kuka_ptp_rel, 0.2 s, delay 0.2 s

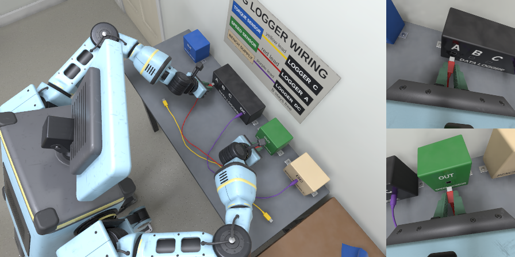R joints 134 38 -117 97 -133 52 83, 690 -214 855, 72 -1 -69, -2 -100 -1, 15. L joints 136 25 -120 93 -129 55 90, 690 136 855, 71 1 -70, 3 -100 1, 15. Torso joints 330. Base. Camera 277 -370 1836, 22 34 -91, 83 -55 0

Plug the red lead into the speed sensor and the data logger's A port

R: PTP_REL {A1 -0.05, A2 -0.05, A3 0.02, A4 -0.36, A5 0.15, A6 -0.22, A7 -0.27}
R: GRIP(0.2)
L: PTP_REL {A1 -0.10, A2 -0.21, A3 0.05, A4 -0.43, A5 0.14, A6 -0.12, A7 -0.20}
L: GRIP(0.0)
